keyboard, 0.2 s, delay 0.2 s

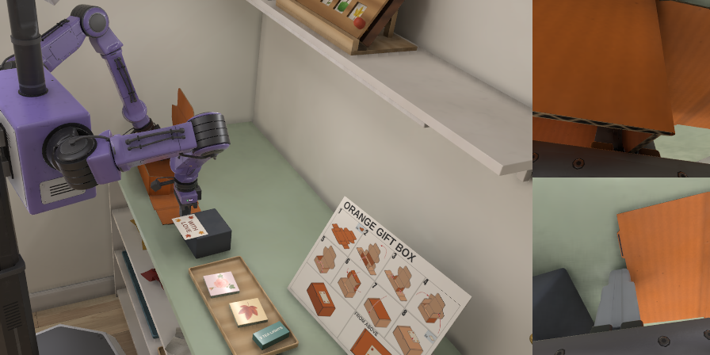R -153 1061 1420, 0 100 -1, -37 1 93, 0. L -280 1054 1791, 42 89 16, -37 0 93, 7. Base. Camera 1874, 5 53 85, 100 -9 0

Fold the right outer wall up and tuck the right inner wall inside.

R> a2 r17 w5 L> x7
